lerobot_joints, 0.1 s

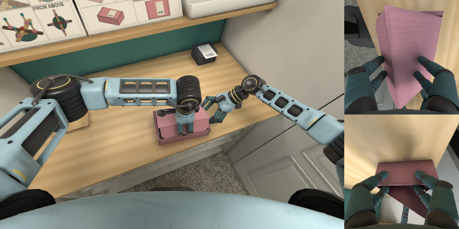R joints 42 48 -60 85 -81 65 12, 462 -156 65, -7 62 -78, -99 -12 -1, 54, tips 19 -35 131, 19 35 131, -19 35 132, -19 -36 130. L joints 71 10 -93 96 -116 87 96, 395 -40 114, 12 1 -99, 98 15 12, 66, tips 19 40 131, 19 -42 131, -19 -41 131, -19 35 131. Torso joints 824. Base. Head 0 60. Camera 116 0 648, 51 0 -86, 0 -100 0
{"right_j1.pos": 41.6, "right_j2.pos": 48.3, "right_j3.pos": -60.4, "right_j4.pos": 84.9, "right_j5.pos": -81.2, "right_j6.pos": 65.4, "right_j7.pos": 11.8, "right_grip.pos": 49, "right_thumb_x.pos": 18.7, "right_thumb_y.pos": -35.4, "right_thumb_z.pos": 131.1, "right_index_x.pos": 18.6, "right_index_y.pos": 35.1, "right_index_z.pos": 131.1, "right_middle_x.pos": -18.6, "right_middle_y.pos": 35.1, "right_middle_z.pos": 131.6, "right_ring_x.pos": -18.6, "right_ring_y.pos": -35.9, "right_ring_z.pos": 130.2, "left_j1.pos": 71.0, "left_j2.pos": 10.3, "left_j3.pos": -92.6, "left_j4.pos": 96.4, "left_j5.pos": -115.9, "left_j6.pos": 86.8, "left_j7.pos": 96.2, "left_grip.pos": 60, "left_thumb_x.pos": 18.9, "left_thumb_y.pos": 40.2, "left_thumb_z.pos": 130.9, "left_index_x.pos": 18.6, "left_index_y.pos": -42.5, "left_index_z.pos": 131.3, "left_middle_x.pos": -18.6, "left_middle_y.pos": -40.7, "left_middle_z.pos": 131.2, "left_ring_x.pos": -18.6, "left_ring_y.pos": 35.2, "left_ring_z.pos": 130.5, "t1.pos": 824.3, "forward.pos": 0.0, "left.pos": 0.0, "turn_left.pos": 0.0, "pan.pos": -0.1, "tilt.pos": 59.6}

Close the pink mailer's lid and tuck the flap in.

{"right_j1.pos": 42.0, "right_j2.pos": 47.4, "right_j3.pos": -60.9, "right_j4.pos": 83.2, "right_j5.pos": -81.4, "right_j6.pos": 66.2, "right_j7.pos": 12.1, "right_grip.pos": 49, "right_thumb_x.pos": 18.7, "right_thumb_y.pos": -35.9, "right_thumb_z.pos": 131.1, "right_index_x.pos": 18.6, "right_index_y.pos": 35.7, "right_index_z.pos": 131.1, "right_middle_x.pos": -18.6, "right_middle_y.pos": 36.0, "right_middle_z.pos": 132.0, "right_ring_x.pos": -18.6, "right_ring_y.pos": -38.6, "right_ring_z.pos": 131.5, "left_j1.pos": 70.4, "left_j2.pos": 9.9, "left_j3.pos": -93.4, "left_j4.pos": 93.4, "left_j5.pos": -117.2, "left_j6.pos": 84.9, "left_j7.pos": 94.4, "left_grip.pos": 56, "left_thumb_x.pos": 18.8, "left_thumb_y.pos": 40.1, "left_thumb_z.pos": 130.9, "left_index_x.pos": 18.6, "left_index_y.pos": -40.1, "left_index_z.pos": 131.4, "left_middle_x.pos": -18.6, "left_middle_y.pos": -40.1, "left_middle_z.pos": 131.2, "left_ring_x.pos": -18.6, "left_ring_y.pos": 38.8, "left_ring_z.pos": 131.5, "t1.pos": 823.4, "forward.pos": 0.1, "left.pos": -0.1, "turn_left.pos": 0.0, "pan.pos": -0.1, "tilt.pos": 59.6}
